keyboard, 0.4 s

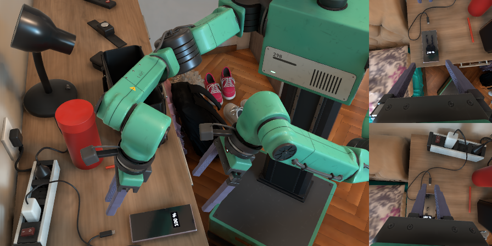R -155 675 413, -39 92 -8, -20 0 98, 21. L 35 679 452, -47 88 -9, -20 0 98, 80. Camera 1599, 0 73 69, 100 1 0

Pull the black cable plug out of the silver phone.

esc
